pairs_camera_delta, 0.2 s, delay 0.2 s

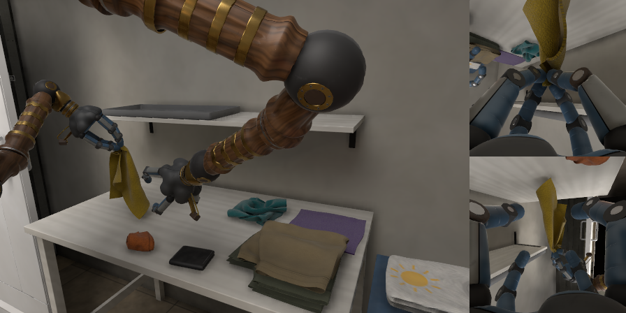R -220 104 1000, -53 29 80, -78 -54 -32, 100, tips 0 -60 179, 60 0 179, 0 60 179, -60 0 179. L -439 -46 1171, 70 61 38, -67 37 64, 5, tips 0 11 179, 12 -2 180, 1 -14 180, -16 1 178. Base. Camera 545, -3 -97 -25

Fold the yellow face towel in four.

R: position x=-37 y=-17 z=+21 rotation rx=+1.5 ry=-2.7 rz=+0.8 grip=-33 thumb thumb_x=+0 thumb_y=+15 thumb_z=+0 index index_x=-14 index_y=+0 index_z=+0 middle middle_x=+0 middle_y=-15 middle_z=+0 ring ring_x=+15 ring_y=+0 ring_z=+0 | L: position x=+0 y=+0 z=+1 rotation rx=+0.0 ry=-0.1 rz=-0.1 grip=-5 thumb thumb_x=+0 thumb_y=-16 thumb_z=-9 index index_x=-25 index_y=+2 index_z=-16 middle middle_x=-1 middle_y=+27 middle_z=-17 ring ring_x=+21 ring_y=-1 ring_z=-13 | base forward=+0 left=+0 turn_left=+0.0
